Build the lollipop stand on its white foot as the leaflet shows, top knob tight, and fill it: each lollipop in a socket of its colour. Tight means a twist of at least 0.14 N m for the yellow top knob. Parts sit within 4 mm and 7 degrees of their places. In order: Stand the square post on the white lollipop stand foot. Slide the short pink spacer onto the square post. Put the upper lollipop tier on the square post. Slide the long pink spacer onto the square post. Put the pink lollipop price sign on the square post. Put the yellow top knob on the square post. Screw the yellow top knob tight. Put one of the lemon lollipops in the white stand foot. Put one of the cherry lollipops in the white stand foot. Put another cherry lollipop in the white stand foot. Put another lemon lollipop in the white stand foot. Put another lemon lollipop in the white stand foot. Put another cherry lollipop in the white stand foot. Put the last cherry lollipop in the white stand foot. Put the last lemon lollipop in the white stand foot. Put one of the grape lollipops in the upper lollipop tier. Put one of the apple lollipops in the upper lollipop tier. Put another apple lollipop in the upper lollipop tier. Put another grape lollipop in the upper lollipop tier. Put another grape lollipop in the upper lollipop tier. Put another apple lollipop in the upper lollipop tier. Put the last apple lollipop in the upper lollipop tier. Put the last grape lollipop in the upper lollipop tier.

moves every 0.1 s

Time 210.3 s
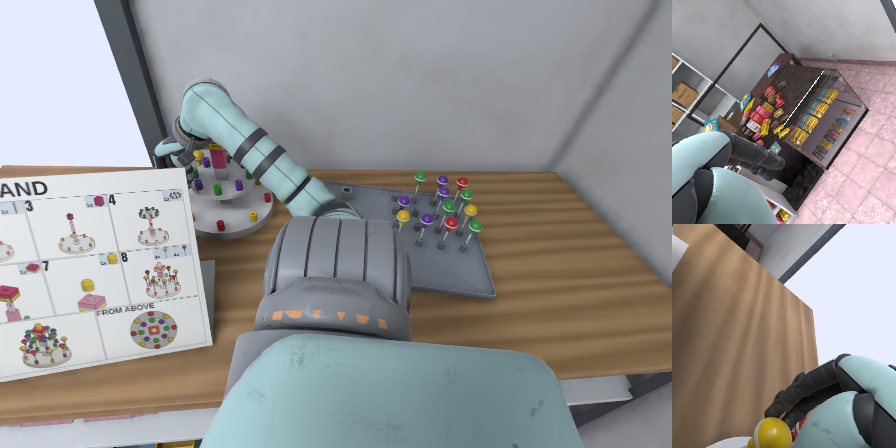C544 R431608382501600503405500532020t513522604i520554605m506556605e510599347 L401527162499600500600501492081t513510603i518411604m503410605e462519106 E415544

hold
hold
hold
R502498500
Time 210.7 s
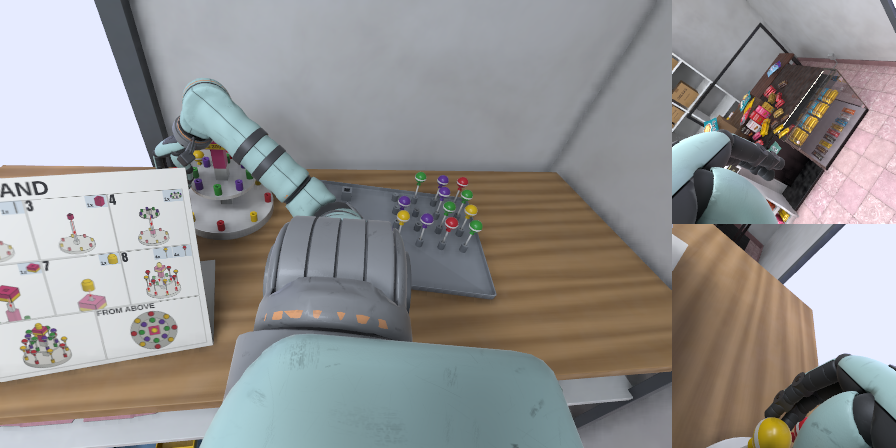C544 R431608382501600503405500532020t513522604i520554605m506556605e510599347 L401527162500600500600500492081t513510603i518411604m503410605e462519106 E415544

hold
hold
R501499499
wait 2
R500499500
R499500501
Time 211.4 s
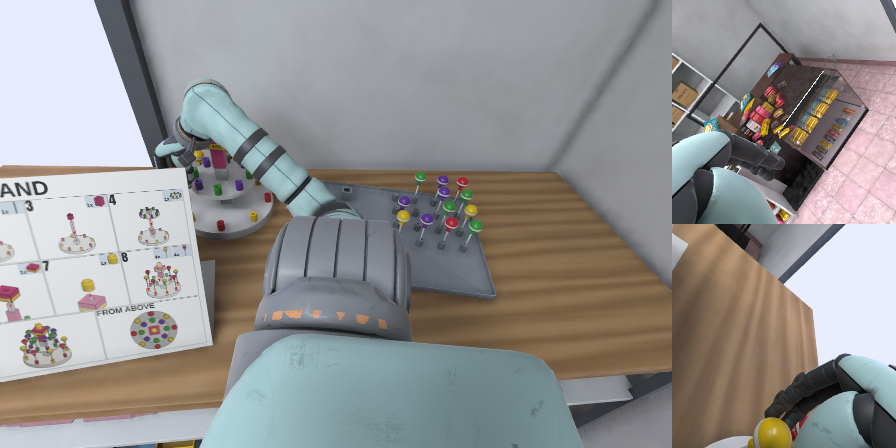C544 R431608383501600503405500532020t513522604i520554605m506556605e510599347 L401527162500600500600500492081t513510603i518411604m503410605e462519106 E415544

R500502500
R501503499
R501503499
R501504500
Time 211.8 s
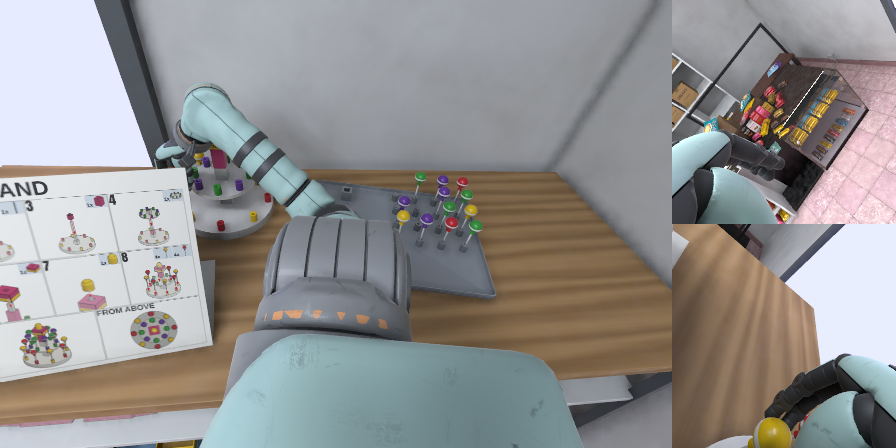C544 R431610383501600503405500532020t513522604i520554605m506556605e510600347 L401527162500600500600500492081t513510603i518411604m503410605e462519106 E415544

R501504500
R501504499
R501504499
R501503499
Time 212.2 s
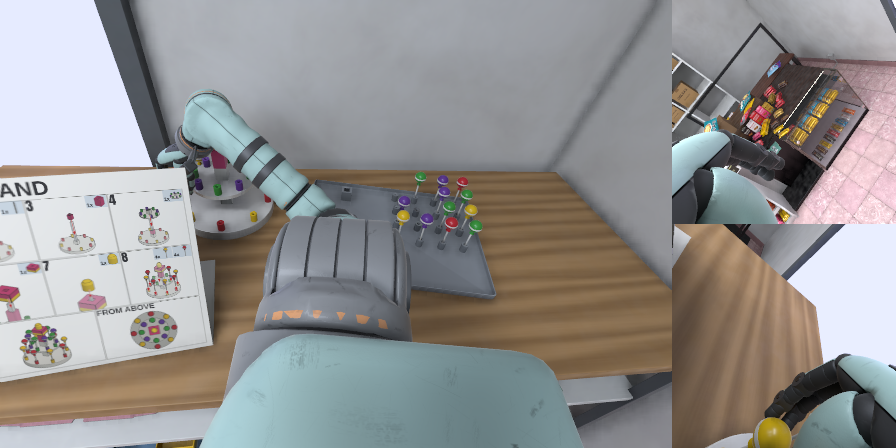C544 R431613383501600503405500532020t513522604i520554605m506556605e511601346 L401527162500600500600500492081t513510603i518411604m503410605e462519106 E415544

R501503499
R501503500500500501500t501506499i500497499m500497499
Rt500501500i500499500m500499500
Rt500499500i500501500m500501500
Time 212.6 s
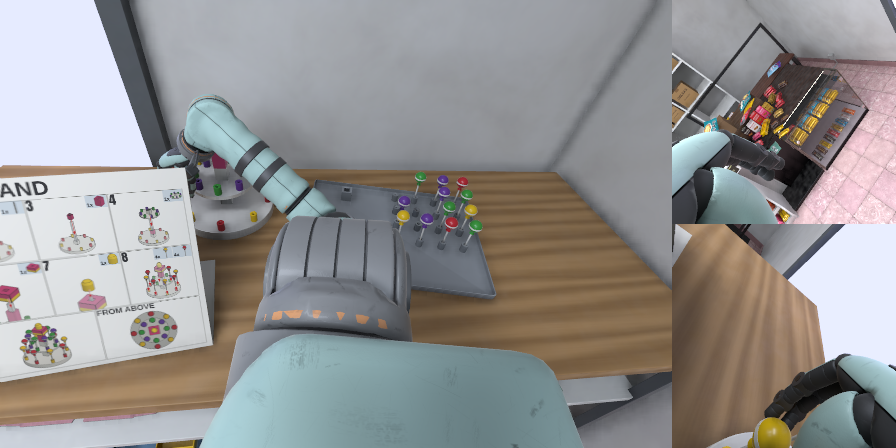C544 R431614383500600503405499532022t512521604i520555605m506556605e511602345 L401527162500600500600500492081t513510603i518411604m503410605e462519106 E415544

R501498499t500499500i500502500m500502500
Rt500498500i500503500m500503500
Rt500497500i500503500m500503500
Ri500503500m500503500
Rt500499500i500504500
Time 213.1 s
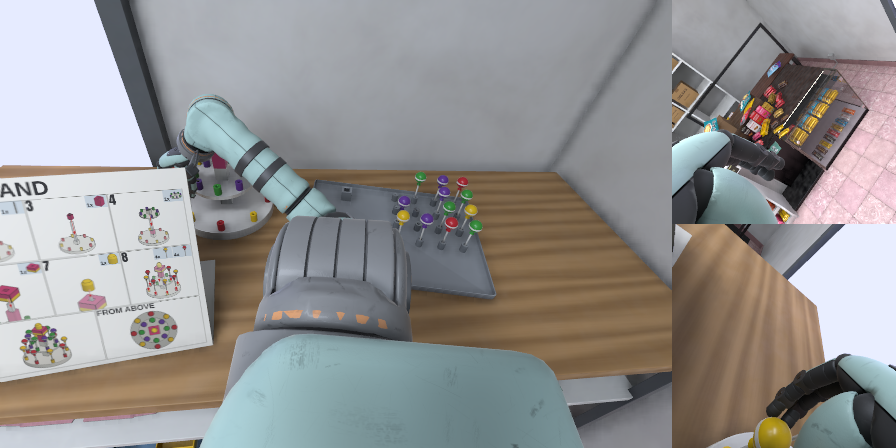C544 R431614383500600503405499532029t512518604i520558605m506560605e511602345 L401527162500600500600500492081t513510603i518411604m503410605e462519106 E415544

hold
hold
hold
hold
R501489499
